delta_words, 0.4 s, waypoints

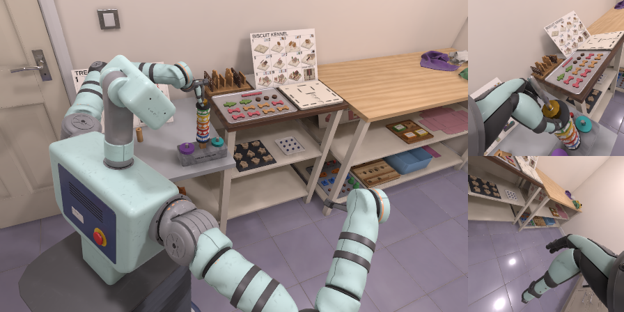R 380 675 517, 0 100 0, 63 0 78, 81, tips 13 -10 103, 18 89 104, 3 90 105. L -77 648 1074, 36 93 4, 4 3 -100, 27, tips 13 -12 104, 13 -66 105, 6 -36 62. Base. Camera 942, 5 65 75, 100 -8 0

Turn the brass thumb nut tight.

R right 0 tipaway 0t500500500i500500500 L right 0 cw 1 close 9t500493500i500507500m500500500 B500500500
